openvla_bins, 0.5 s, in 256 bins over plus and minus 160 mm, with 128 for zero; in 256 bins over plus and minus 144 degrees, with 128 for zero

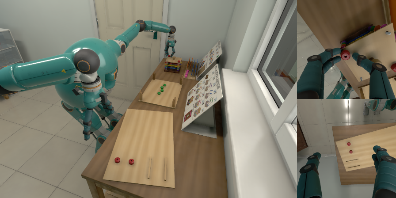R -184 84 598, -3 82 57, 31 -53 78, 126, tips 0 -75 146, 12 74 147, -12 74 147. L 208 -434 1588, -2 82 56, 68 43 -60, 28, tips 0 23 145, 12 -22 146, -12 -21 146. Base. Camera 666, 3 -82 -57

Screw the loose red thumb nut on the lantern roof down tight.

128 128 128 128 128 128 255 128 128 128 128 128 128 128 128 128 127 127 129 129 84 98 56 128 128 128 128 128 128 128 128 128 128 128 128
